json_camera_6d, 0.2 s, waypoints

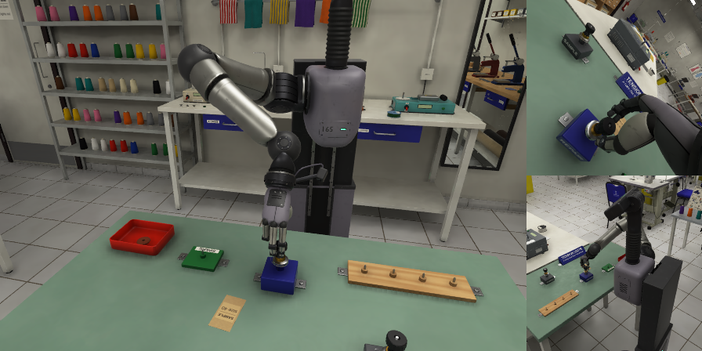R 35 142 658, 0 91 42, -23 41 -88, 34, tips 12 16 105, 20 63 106, 5 62 105, -8 34 55. Base. Camera 501, 0 -91 -42
{"arm": {"position": [0.035, 0.142, 0.658], "rotation": [0.974, 0.094, -0.207, -0.228, 0.414, -0.882], "gripper": 0.034, "thumb": [0.012, 0.016, 0.105], "index": [0.020, 0.063, 0.106], "middle": [0.005, 0.062, 0.105], "ring": [-0.008, 0.034, 0.055]}, "base": [0.000, 0.000, 0.000]}

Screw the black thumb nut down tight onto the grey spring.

{"arm": {"position": [0.035, 0.141, 0.658], "rotation": [0.982, -0.077, 0.172, 0.188, 0.406, -0.894], "gripper": 0.035, "thumb": [0.012, 0.016, 0.105], "index": [0.020, 0.064, 0.106], "middle": [0.005, 0.062, 0.105], "ring": [-0.008, 0.034, 0.055]}, "base": [0.000, 0.000, 0.000]}
